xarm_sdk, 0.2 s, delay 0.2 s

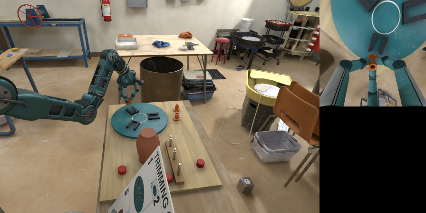R 572 151 81, 0 -1 -100, -97 23 0, 14, tips 0 -15 151, 13 8 151, -14 8 151. Base. Camera 147 -601 608, 54 63 -56, 77 -63 3
arm.set_servo_cartesian([571.7, 151.4, 80.6, 179.9, -0.4, -103.3])
arm.set_gripper_position(80)
arm.move_thumb(0.0, -14.6, 150.9)
arm.move_index(13.3, 7.7, 150.5)
arm.move_middle(-13.7, 7.9, 150.8)
base.move(0.0, 0.0, 0.0)

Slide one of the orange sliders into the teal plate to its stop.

arm.set_servo_cartesian([568.8, 163.4, 65.8, 179.8, 0.0, -101.8])
arm.set_gripper_position(0)
arm.move_thumb(0.0, -5.9, 146.3)
arm.move_index(1.7, 1.5, 144.0)
arm.move_middle(-1.8, 1.5, 144.0)
